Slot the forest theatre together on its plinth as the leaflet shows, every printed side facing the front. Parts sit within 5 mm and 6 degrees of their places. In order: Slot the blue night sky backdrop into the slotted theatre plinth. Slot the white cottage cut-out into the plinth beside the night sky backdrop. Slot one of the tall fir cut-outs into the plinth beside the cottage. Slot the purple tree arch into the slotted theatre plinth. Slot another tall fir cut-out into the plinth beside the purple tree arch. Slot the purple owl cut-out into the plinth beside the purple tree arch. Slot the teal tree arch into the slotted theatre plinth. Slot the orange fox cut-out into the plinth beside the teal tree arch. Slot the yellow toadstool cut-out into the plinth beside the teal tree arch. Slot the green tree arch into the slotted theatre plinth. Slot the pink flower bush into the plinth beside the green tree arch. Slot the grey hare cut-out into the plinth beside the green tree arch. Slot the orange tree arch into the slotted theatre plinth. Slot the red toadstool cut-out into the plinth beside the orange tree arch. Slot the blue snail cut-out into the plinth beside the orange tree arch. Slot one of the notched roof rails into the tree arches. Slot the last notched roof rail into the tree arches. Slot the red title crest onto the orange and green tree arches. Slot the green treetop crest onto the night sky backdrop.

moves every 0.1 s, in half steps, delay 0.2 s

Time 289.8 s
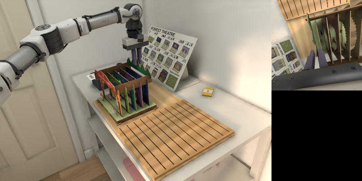C531 R497599476500600500413500450013e421547426

R500460500500500500540
R500446500500500500540
R498442500498500500540e507468491
R491436495500500500540e497460493
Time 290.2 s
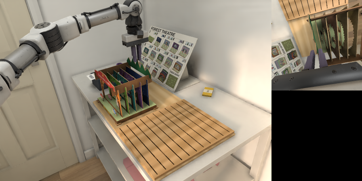C531 R497593477500600500414500450013e422545425

R483434492500498500540
R476442486500500500540
R472456484500500500530
R481476489
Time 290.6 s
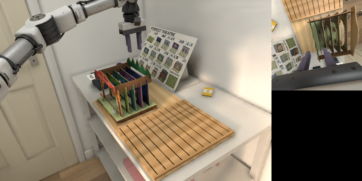C531 R495580475500600500414500449047e421538424

hold
hold
hold
hold
